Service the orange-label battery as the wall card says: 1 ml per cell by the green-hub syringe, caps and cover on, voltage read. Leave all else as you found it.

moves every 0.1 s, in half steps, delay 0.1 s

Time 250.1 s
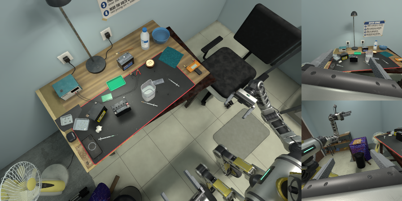C570 R617706309431507428428504569110e699745312 L520657227439507579577529557110e542711143

hold
R500498500 L500498500
R500490500e500490500 L500490500e500490500
R500478500e500478500 L500478500e499480502
R500468500e500468500 L500468500e499470502
R500462500e500462500 L500462500e501460498
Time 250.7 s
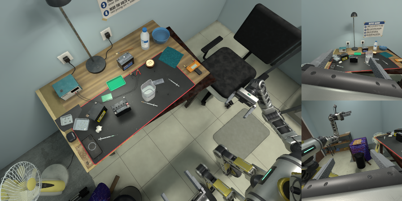C570 R617702309431507428428504569110e699743312 L520653227439507579577529557110e542709143

R500454500e499456502 L500454500e502450494
R500448500e498454503 L500448500e504442491
R500454500e499456502 L500452500e502450494
R500456500e500458500 L500456500e501456498
R500458500e500458500 L500458500e500458500
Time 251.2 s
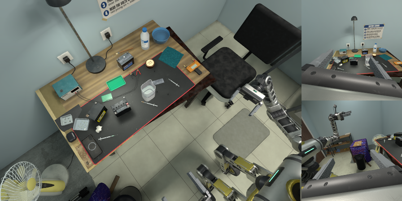C570 R617691309431507428428504569110e699731312 L520641227439507579577529557110e542695141

R500460500e501460498 L500460500e499462502
R500462500e501460498 L500460500e499462502
R500458500e500458500 L500460500e500460500
R500460500e500460500 L500460500e499462502
R500460500e500460500 L500460500e500458500
